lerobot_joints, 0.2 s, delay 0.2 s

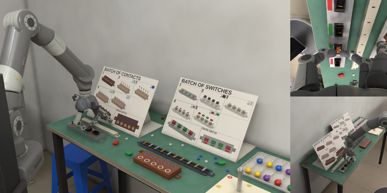R joints 0 30 -24 112 6 47 -8, 535 -177 42, 2 -2 -100, 77 -64 3, 6, tips 0 -17 158, 30 116 164, 0 12 160, -30 116 164. Torso joints 684. Base. Camera -936 -588 760, 93 8 -35, 8 -100 -1
{"j1.pos": 0.2, "j2.pos": 29.9, "j3.pos": -24.1, "j4.pos": 112.1, "j5.pos": 5.8, "j6.pos": 46.5, "j7.pos": -7.8, "grip.pos": 4, "thumb_x.pos": 0.0, "thumb_y.pos": -17.2, "thumb_z.pos": 157.9, "index_x.pos": 30.3, "index_y.pos": 115.9, "index_z.pos": 164.0, "middle_x.pos": 0.0, "middle_y.pos": 12.5, "middle_z.pos": 159.9, "ring_x.pos": -30.3, "ring_y.pos": 115.9, "ring_z.pos": 164.1, "t1.pos": 684.5, "forward.pos": 0.0, "left.pos": 0.0, "turn_left.pos": 0.0}

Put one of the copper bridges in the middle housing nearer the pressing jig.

{"j1.pos": 1.0, "j2.pos": 27.7, "j3.pos": -25.2, "j4.pos": 112.2, "j5.pos": 3.5, "j6.pos": 48.6, "j7.pos": -9.5, "grip.pos": 11, "thumb_x.pos": 0.0, "thumb_y.pos": -21.2, "thumb_z.pos": 158.0, "index_x.pos": 30.3, "index_y.pos": 118.9, "index_z.pos": 161.5, "middle_x.pos": 0.0, "middle_y.pos": 18.6, "middle_z.pos": 160.0, "ring_x.pos": -30.3, "ring_y.pos": 118.9, "ring_z.pos": 161.6, "t1.pos": 684.5, "forward.pos": -0.1, "left.pos": 0.0, "turn_left.pos": 0.0}
